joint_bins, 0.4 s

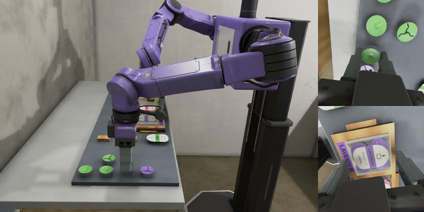R joints 111 -14 58 75 -37 -73 7, 440 134 65, 0 0 -100, 100 -4 0, 94. L joints 104 71 62 89 -59 -89 40, 508 450 52, 0 0 -100, -4 -100 0, 35. Torso joints 738. Base. Camera 493 1081 454, -10 -93 -36, -100 9 4

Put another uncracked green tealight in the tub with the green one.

139 180 119 172 113 136 113 255 140 118 126 167 129 122 178 88 128 128 128 128
